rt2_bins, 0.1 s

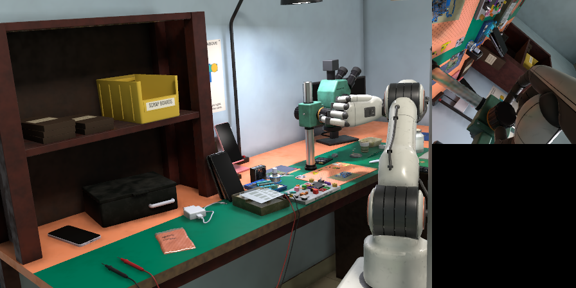R 441 -624 206, 97 -26 -1, 26 97 -3, 29, tips 19 33 161, 22 103 165, 9 64 89, -14 60 80, -32 59 73. Camera -201 1183 560, 52 -83 -22, -86 -51 -8

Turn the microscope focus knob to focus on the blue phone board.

0 119 130 127 128 128 128 201 130 129 128 128 128 128 128 128 128 128 128 128 128 128 128
